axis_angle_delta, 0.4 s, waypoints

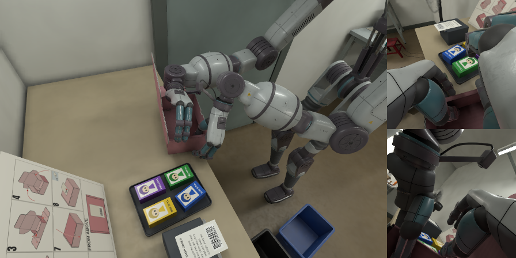R 768 134 930, 25 76 -60, 2 61 79, 46, tips 20 14 155, 30 81 154, 6 81 154. L 704 117 836, 43 -22 -88, -4 -97 23, 27, tips 21 -34 153, 30 -81 154, 6 -81 154. Base. Camera 892 565 1474, -24 -62 -75, -96 28 7

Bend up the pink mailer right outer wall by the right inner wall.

right position: 0.0 -0.1 0.2; rotation: 0.97 0.25 0.07 0.2; gripper: 2.7; thumb: 0.1 2.0 -0.2; index: 0.0 0.0 0.0; middle: 0.0 -0.1 0.0
left position: 0.0 0.0 -0.1; gripper: 2.6; thumb: 0.0 -0.1 0.0; index: 0.0 0.0 0.0; middle: 0.0 0.0 0.0
base: 0.0 0.0 0.0
